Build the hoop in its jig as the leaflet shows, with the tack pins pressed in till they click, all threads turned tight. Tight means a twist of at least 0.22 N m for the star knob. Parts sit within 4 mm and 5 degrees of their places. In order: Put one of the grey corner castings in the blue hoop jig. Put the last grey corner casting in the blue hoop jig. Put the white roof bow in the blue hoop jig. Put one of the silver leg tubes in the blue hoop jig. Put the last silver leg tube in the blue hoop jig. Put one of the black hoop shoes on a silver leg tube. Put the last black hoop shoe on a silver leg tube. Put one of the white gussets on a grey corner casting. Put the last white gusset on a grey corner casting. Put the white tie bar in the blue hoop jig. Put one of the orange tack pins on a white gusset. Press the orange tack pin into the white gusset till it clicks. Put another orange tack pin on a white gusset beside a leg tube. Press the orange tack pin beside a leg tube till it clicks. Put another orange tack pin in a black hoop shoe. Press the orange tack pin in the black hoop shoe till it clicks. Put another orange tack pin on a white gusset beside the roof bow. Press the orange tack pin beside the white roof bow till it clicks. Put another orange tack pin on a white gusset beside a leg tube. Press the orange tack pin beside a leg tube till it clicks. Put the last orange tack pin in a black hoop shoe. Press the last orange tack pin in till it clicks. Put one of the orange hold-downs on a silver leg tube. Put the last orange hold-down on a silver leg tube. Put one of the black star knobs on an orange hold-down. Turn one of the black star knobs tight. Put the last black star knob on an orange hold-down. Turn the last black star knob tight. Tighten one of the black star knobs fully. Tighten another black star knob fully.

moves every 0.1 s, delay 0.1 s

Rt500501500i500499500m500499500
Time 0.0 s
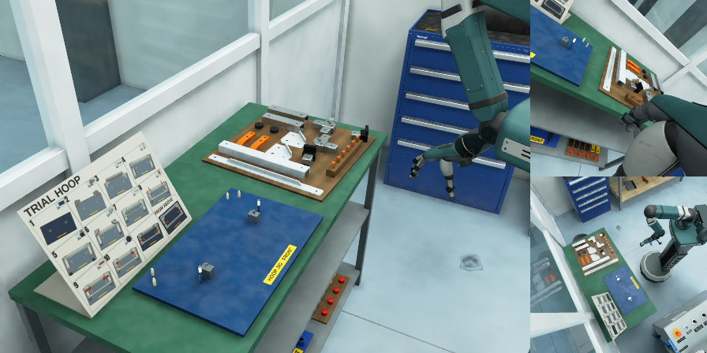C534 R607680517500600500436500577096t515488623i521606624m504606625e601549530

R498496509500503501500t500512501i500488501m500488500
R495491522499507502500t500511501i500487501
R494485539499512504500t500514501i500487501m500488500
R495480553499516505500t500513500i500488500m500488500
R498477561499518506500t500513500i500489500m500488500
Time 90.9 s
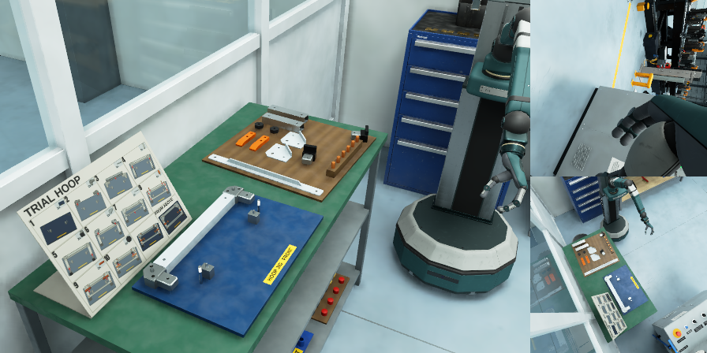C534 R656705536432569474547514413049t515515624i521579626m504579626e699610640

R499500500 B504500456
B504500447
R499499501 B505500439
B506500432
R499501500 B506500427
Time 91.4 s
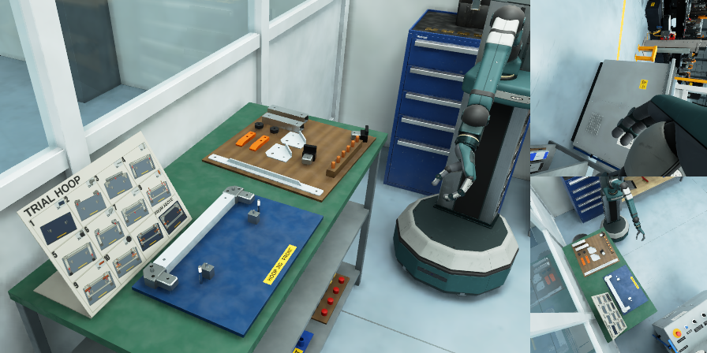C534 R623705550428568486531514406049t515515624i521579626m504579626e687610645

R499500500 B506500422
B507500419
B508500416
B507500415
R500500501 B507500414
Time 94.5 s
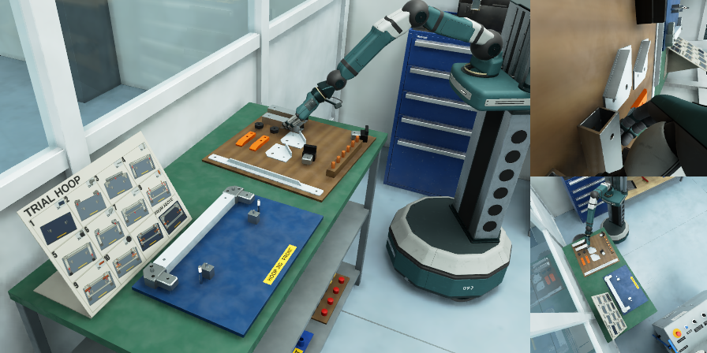C534 R522720684443569545450514414049t515515624i521579626m504579626e629620700

hold
hold
Rt500506500i500495500m500495500
hold
Ri500495500m500495500
Rt500505500i500494500m500494500
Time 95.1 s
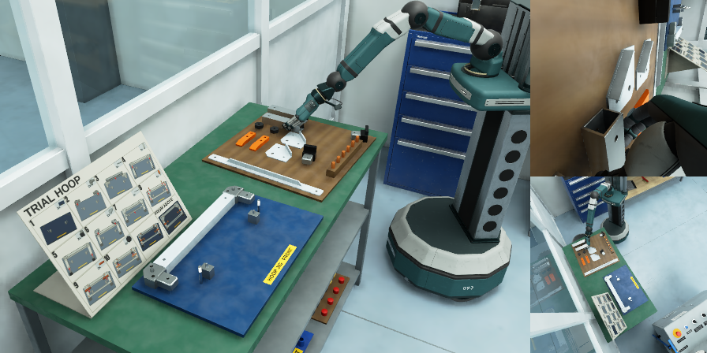C534 R521721684443569545450514414041t515519624i521575626m504575626e629621700

Ri500499500m500495500
Rt500499500m500498500
Rt501512497i500492498m500497498
Rt502524494i499483496m500493497
Rt503533489i499478494m500489496
hold
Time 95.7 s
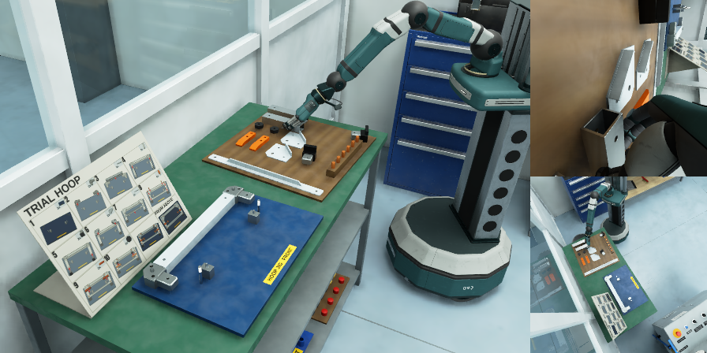C534 R521721684443569545450514414035t515522624i521572625m504571625e629621700

Rt503532490i499478494m501489497
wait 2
R500493501
R500484501
R500472501
R501464501
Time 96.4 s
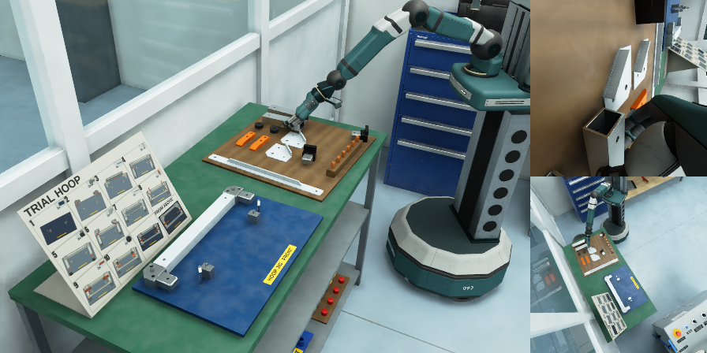C534 R521717684443569545450514414034t515522624i521572625m505571626e630617700

R502457505500501501500
R505455512500502501500
R512466527500504500500
R519481540500506500500
R523493546500507500500
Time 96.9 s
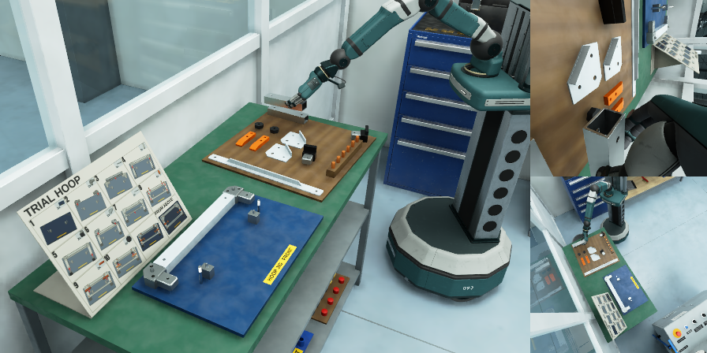C534 R525698691444568547447514416034t515522624i521572625m505571626e638602705

R525498547500507500500
R527500547500508500500
R529499547500508500500
R530499546500508500500
R531499544500508500500
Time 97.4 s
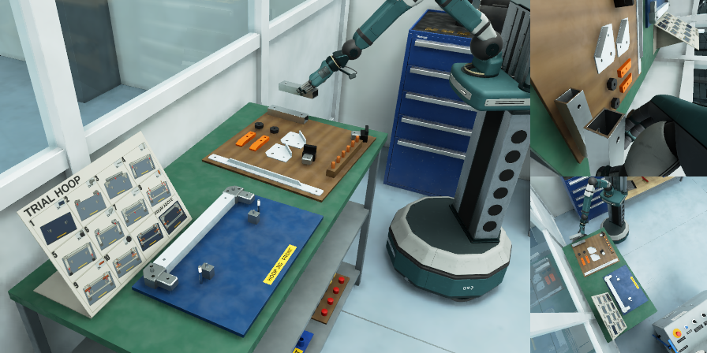C534 R539697715450569553436513424034t515522624i520572625m505571626e645593714

R533500543500508500500
R535500543500508500500
R537500541500508500500
R538499540500508500500
R540499538500508500500
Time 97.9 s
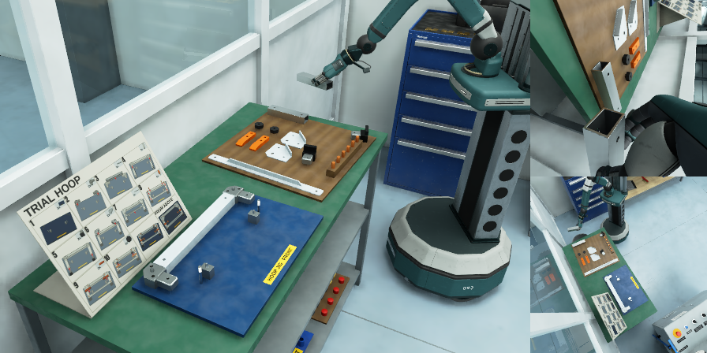C534 R557697736458569559426512434034t515522624i521572625m505571626e654585722

R540499535500508500500
R535500530500507500500
R528500523500506500500
R516500514
hold
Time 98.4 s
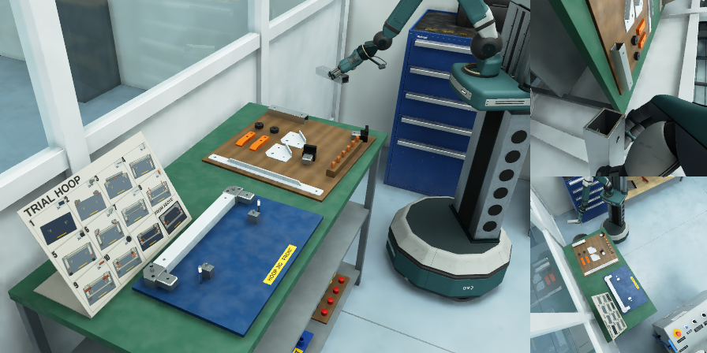C534 R573697750465569563419511443034t515522624i521572625m505571626e660581725

R501500503
hold
hold
hold
hold
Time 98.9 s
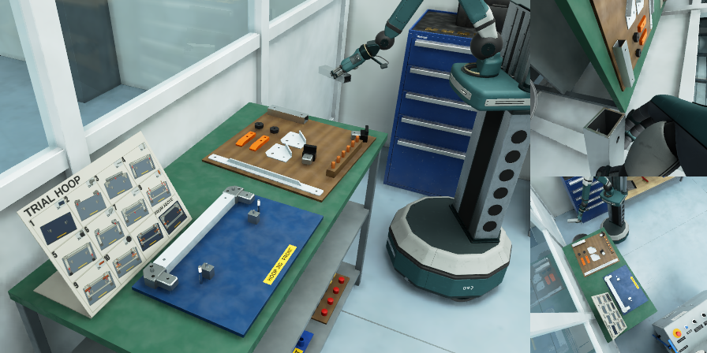C534 R575697752466569564418512444034t515522624i521572625m505571626e661581726

R500499501
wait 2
R501500500500500500500
hold
R500499500t503532489i500479494m500488496 B500500501
B499500508
B498500518
B498500529
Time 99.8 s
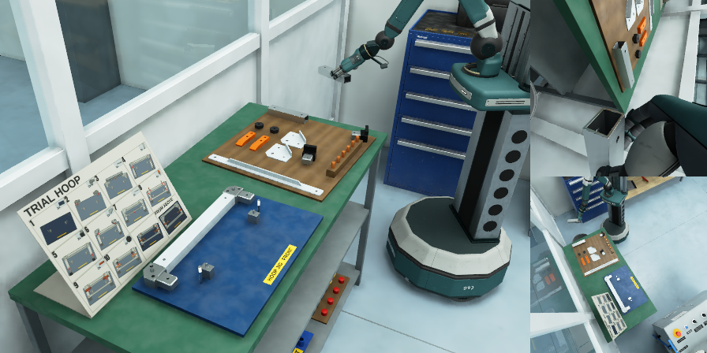C534 R574697748464569563420512442034t515522624i522572625m505571626e661581725

R501500499 B497500538
R500500499 B496500546
B495500554
B495500562
B494500569
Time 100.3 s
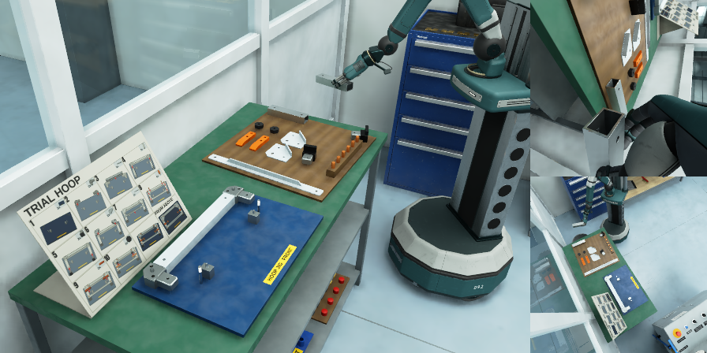C534 R573697722454569556431512429034t515522624i522572625m505571626e663581714

R500500499 B494500574
B493500578
B493499581
B493499584
B493499585
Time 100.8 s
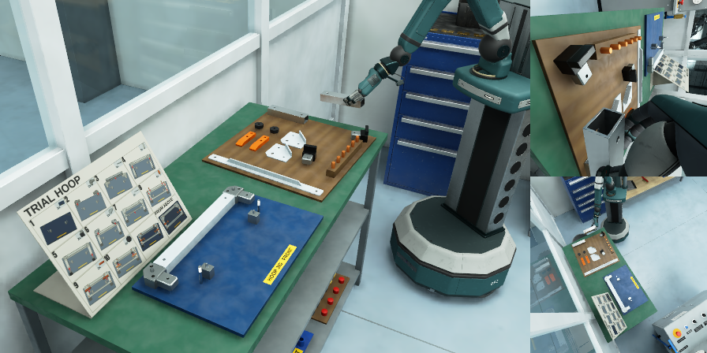C534 R581697681440569540454512412034t515522624i522572625m505571626e669581699

R500499500 B492499585
B492499584
B493499581
B494500577
B494500573
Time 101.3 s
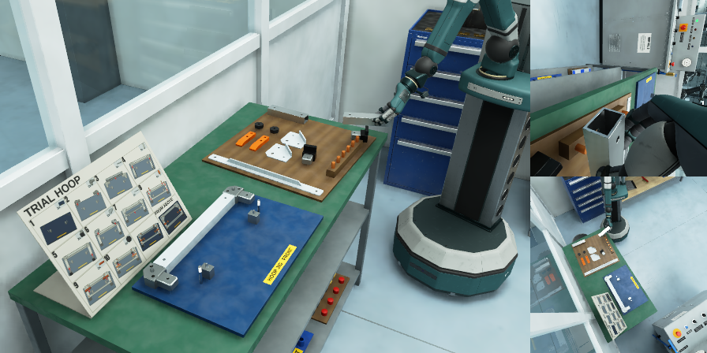C534 R599697645431569523479512403034t515522624i522572625m505571626e678581687

B494500567
B494500560
R500500501 B495500553
B496500545
B497500536
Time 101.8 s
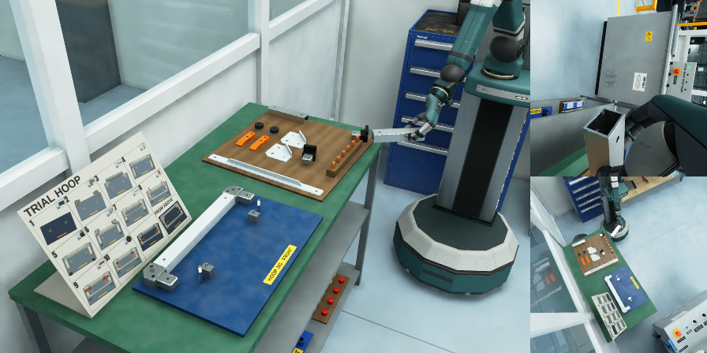C534 R621697621428569507501512401034t515522624i522572625m505571626e689581679

R499499500 B498500526
B499500516
R499499501 B500500507
hold
hold
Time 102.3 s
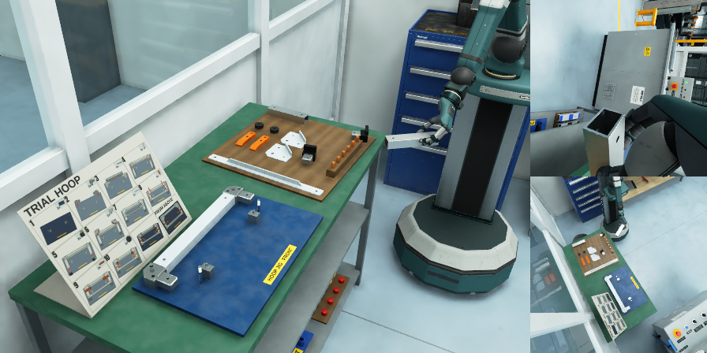C534 R628697614428569502508512401034t515522624i522572625m505571626e694581676

B500500500
B503500501
B509500501
B516500502
B523500502
B530500503
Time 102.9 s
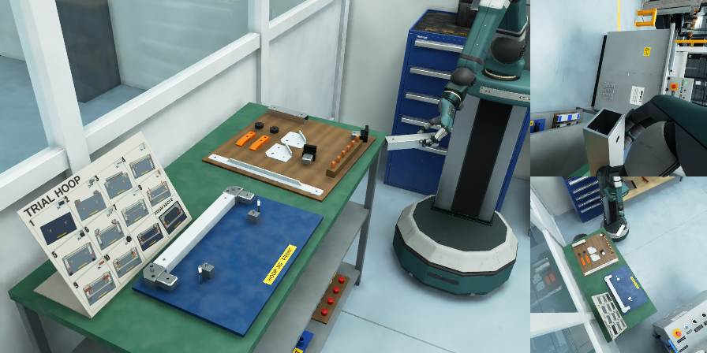C534 R627697610428569502509512401034t515522624i522572625m505571626e691581671

B536500504
B542500505
B548500506
B553500507
B557500508
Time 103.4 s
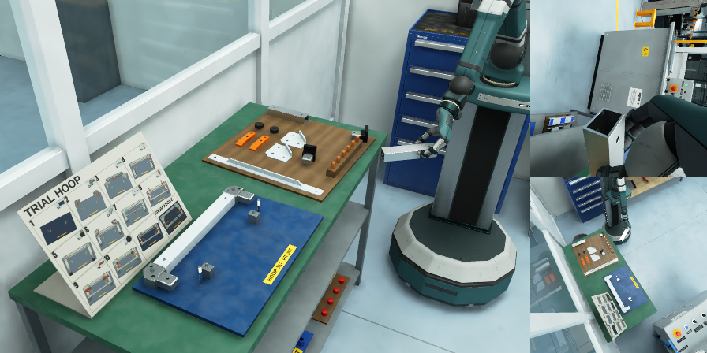C534 R621697592428569501510512401034t515522624i522572625m505571626e685581655

B562500508
B566501509
B570501509
B572501508
B574500508
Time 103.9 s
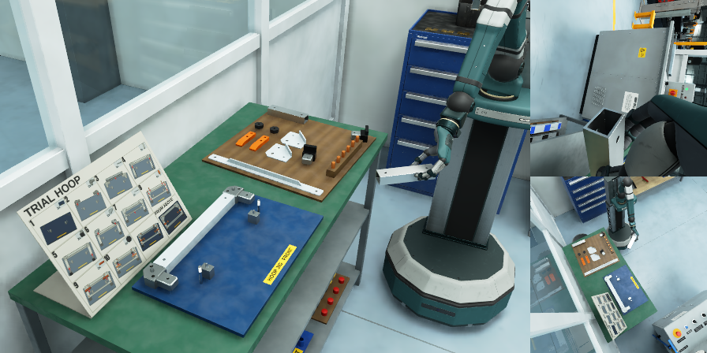C534 R609697555428569498513512402034t515522624i522572625m505571626e670581617

B575501509
B576501510
B576501509
B576500508
B575501509
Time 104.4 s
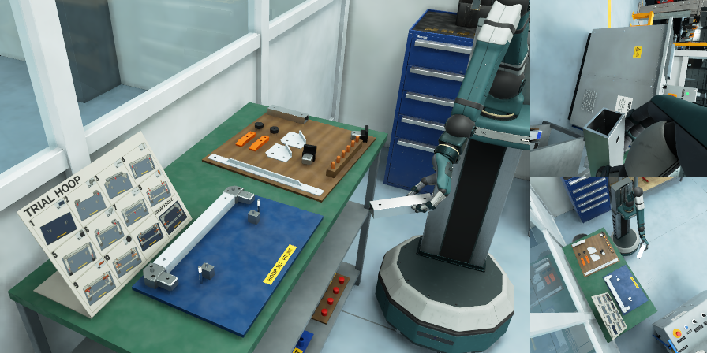C534 R598697515428569496517512402034t515522624i522572625m505571626e657581579

B573501510
B571501509
B568500507
B564500507
B560500508
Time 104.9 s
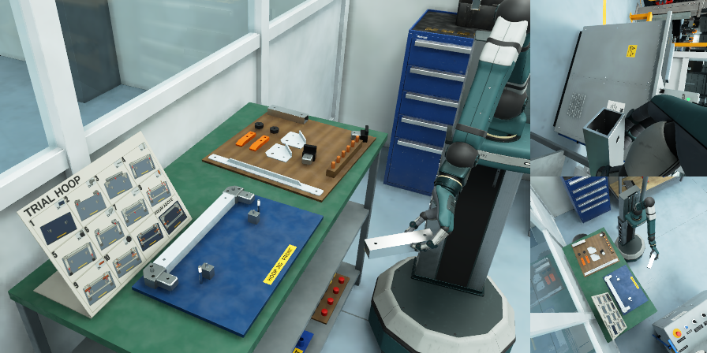C534 R589697477428569494519512403034t515522624i522572625m505571626e646581544

B555500508
B550500507
B545500506
B539500506
B533500505
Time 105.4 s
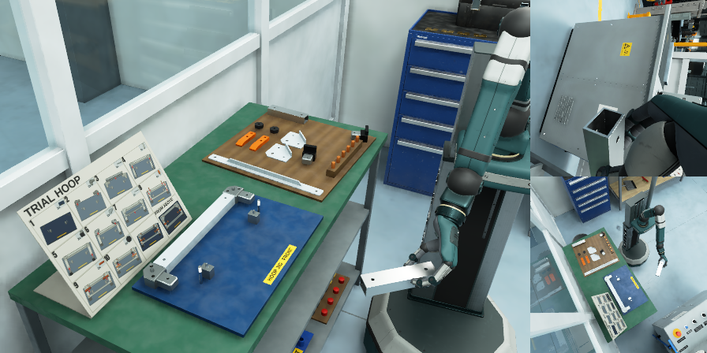C534 R583697450428569492522512403034t515522624i522572625m505571626e639581519

B526500503
B519500502
B513500502
hold
B506500495
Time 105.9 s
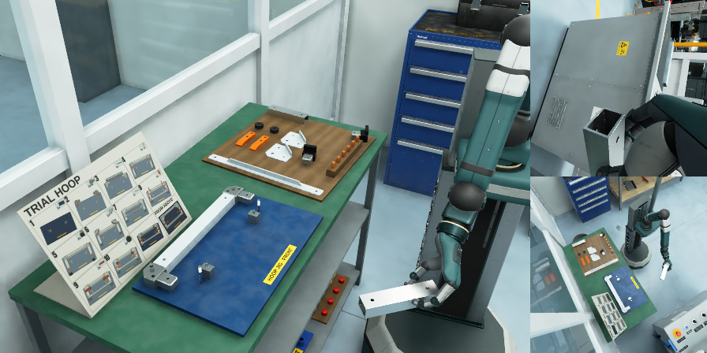C534 R581697438428569491523512403034t515522624i522572625m505571626e637581510

B513500485
B524500472
B535499460
R498500500 B545498448
Rt504531489 B554497439
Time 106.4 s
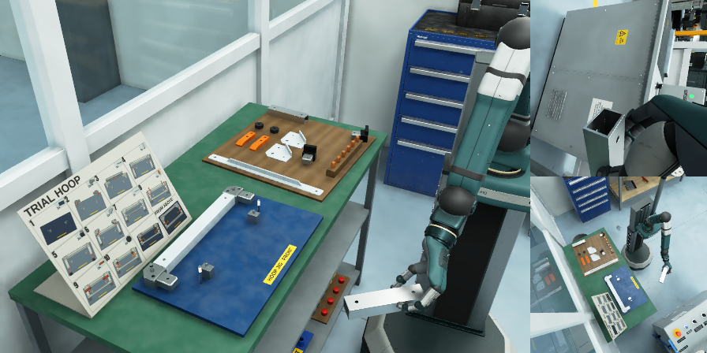C534 R567697436428569498514512402034t515522624i522572625m505571626e626581500

B560496432
R499501500 B565496427
B568495424
R499500501 B570495423
B569495423
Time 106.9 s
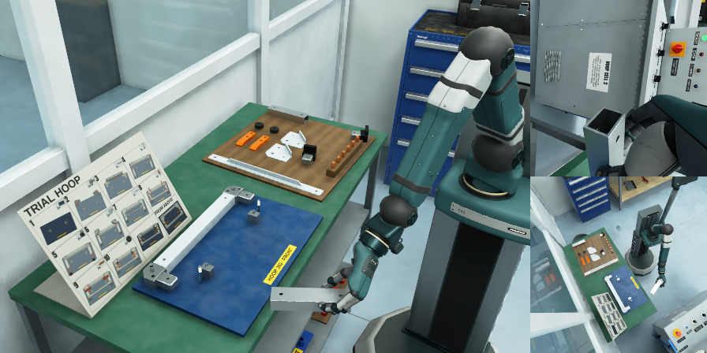C534 R524697437429569517488512401034t516523624i522572625m505571626e596581483

B566495427
B561496431
R500499501 B555497440
B547497449
B538498457
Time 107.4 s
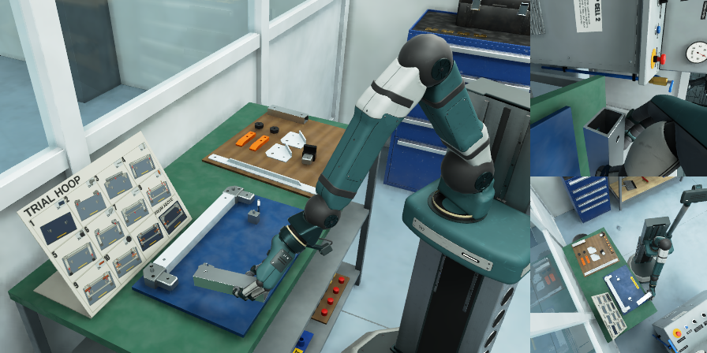C534 R483697447436569534464512407034t516523624i522572625m505571626e567581474

R501499501 B527499470
B516499484
R502498499
hold
hold
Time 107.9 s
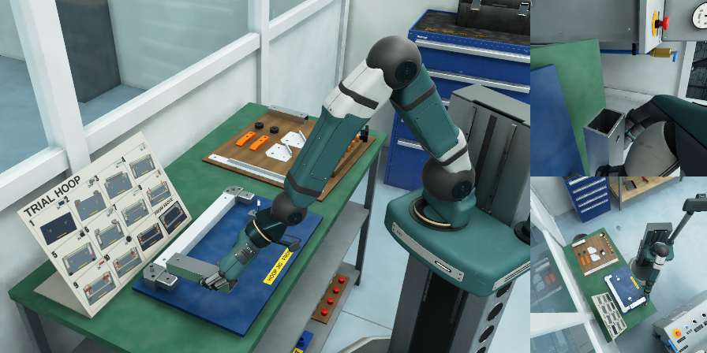C534 R471697451439569538457512410034t516523624i522572625m505571626e559581472

hold
hold
hold
R502510502501499502500 B500500500
R504523504501499504500
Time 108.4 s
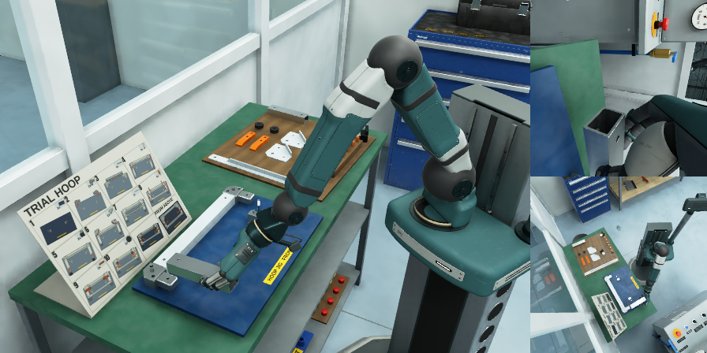C534 R472697451438569538457512410034t516523624i522572625m505571626e558582472

R504536505501499505500
R503541505501499505500
R503536503
R501526501
R501516500
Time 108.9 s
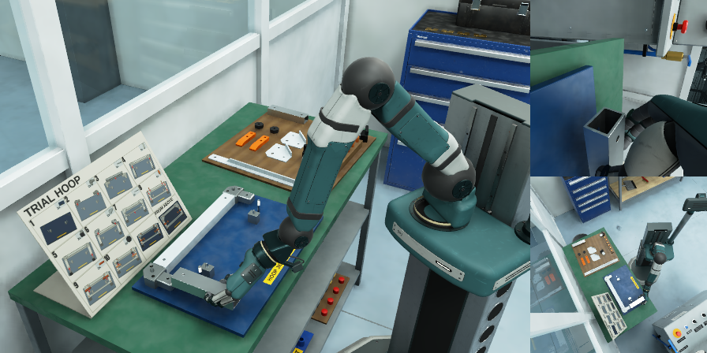C534 R473715453433564538458510410034t516523624i522572625m504571626e545593468

R501510500t502531490m500488495
hold
hold
R500499500
hold
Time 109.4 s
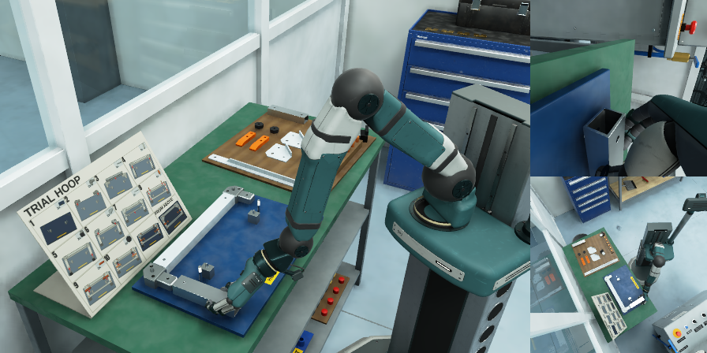C534 R473719453433564538458510410034t516522624i522572625m504571625e543595468

hold
R499501501
R498503501501500501500
R496502502
R495501502501500500500
R495500502
R495500503
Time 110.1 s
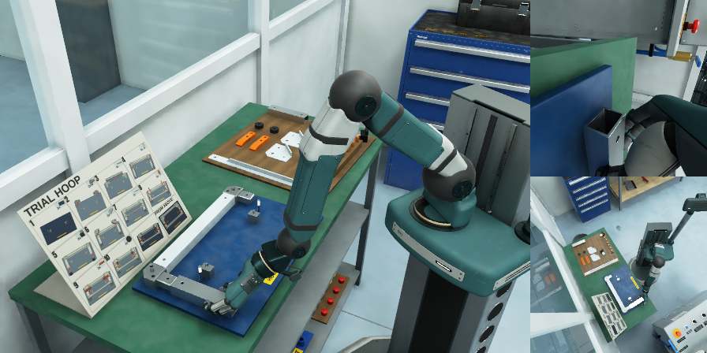C534 R471720454433564539458511410034t516522624i522572625m504571625e542596468

R495499503501501500500
R495499503
R495499502
R495500502
R495500503t501531490
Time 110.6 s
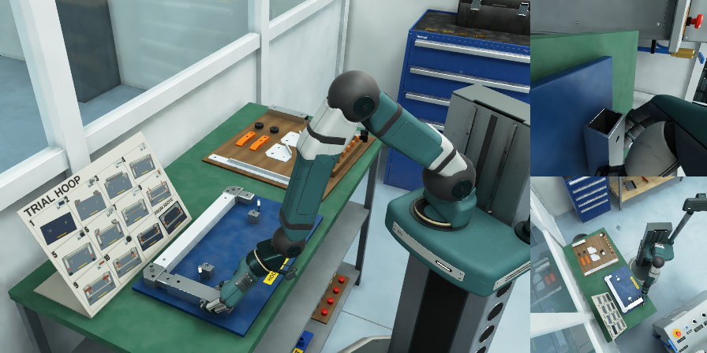C534 R469720455434563540458512410034t516522624i522572625m504571625e541597469

R495499503501501500500
R495499503
R494499502
R495500502
R495499502
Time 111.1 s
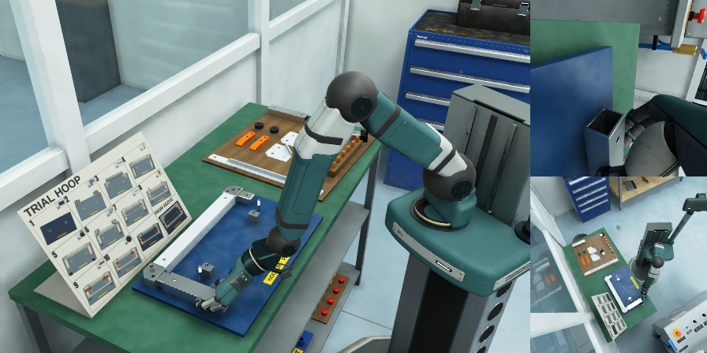C534 R466720456434563541457513411034t515522624i522572625m504571625e541597469

R495499503501500500500
R494499503
R494500503
R494500503500501500500
R495499503
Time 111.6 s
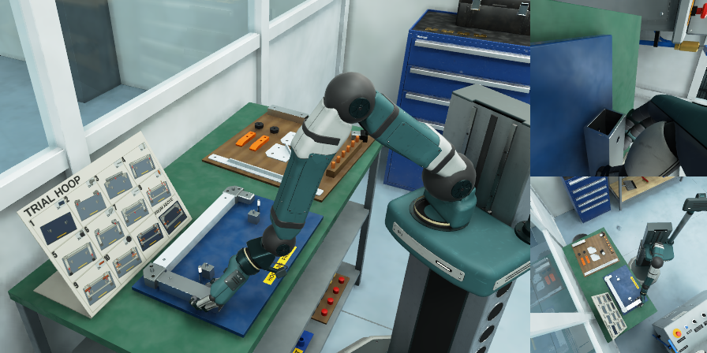C534 R463720457434563542457514411034t515522624i522572625m504571625e540598470

R495499502501500500500
hold
R499500501
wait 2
R499499502
R500499502
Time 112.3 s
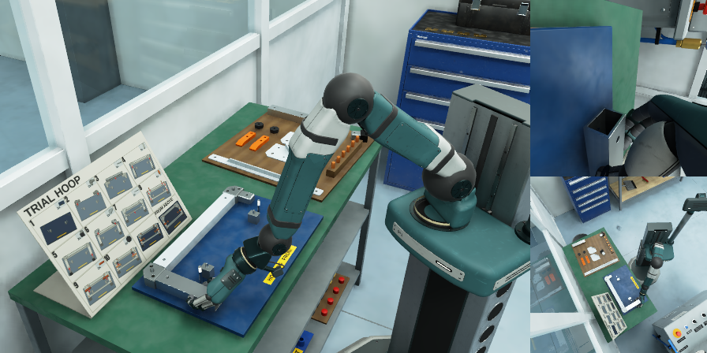C534 R462720458435563542456514411034t515522624i522572625m504571625e539598470

R500500502
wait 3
Rt500516496i500489497m500494498
Rt501500500i500499500m500499500
Rt500498500i500502500m500502500
Rt500496500i500504500m500504500
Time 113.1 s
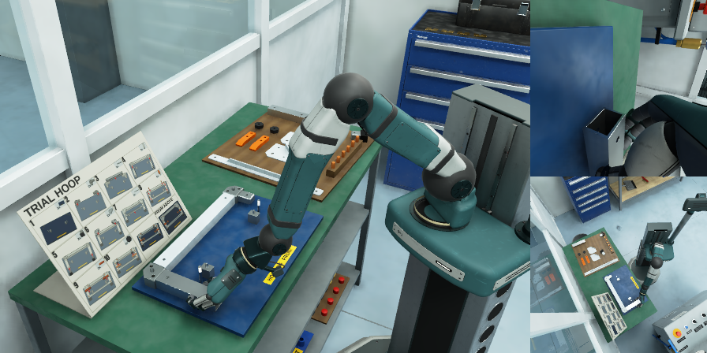C534 R462720458435563542456514411036t516521624i522572625m504571625e539598470

Rt499493500i500508500m500508500
R500500501500500499500i499507500
Rt499497500i499503500m500504500
Ri499499500
R500495500t500501500i500498500
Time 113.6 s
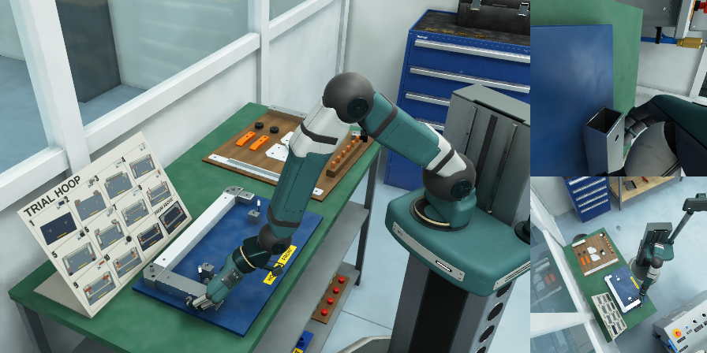C534 R462720458435563543456515411051t515514624i521580625m504579625e540598471

R500486500
R500474500
R500463501499501500500
R501462509495506499500
R501471521488514497500
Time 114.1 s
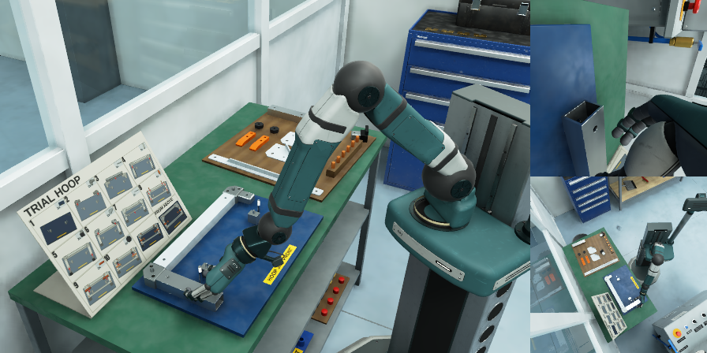C534 R462708459436564543455514412049t515515624i521579625m504579625e548589473

R502483529483519496500
R502492533481522497500
R502497534481522497500
R502500534481522497500
R501500533481522498500
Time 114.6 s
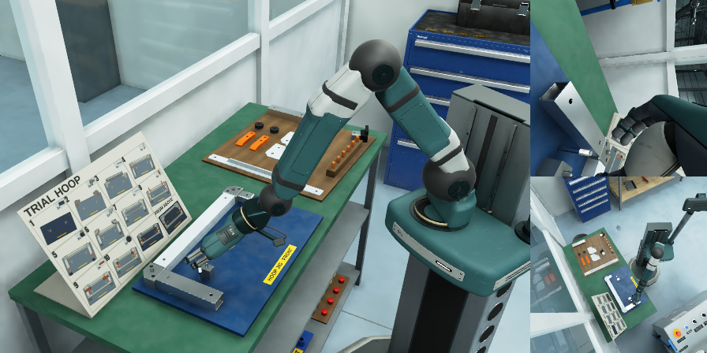C534 R463702473455580539427493432049t515515624i521579625m504579625e552585481

R501500533481522499500
R500500533481522499500
R500500534481522500500
R500500534481522500500
R500501534481522501500
